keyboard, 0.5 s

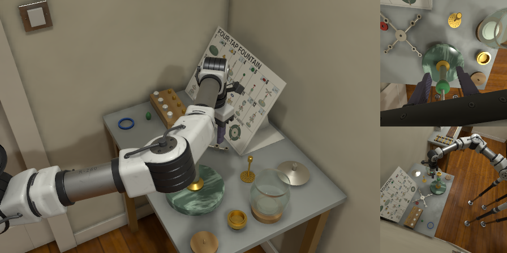R 62 838 884, 0 100 0, 72 0 -69, 50. Base. Camera 1063, 0 67 74, 100 0 0

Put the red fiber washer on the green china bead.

B 9 35 0.0
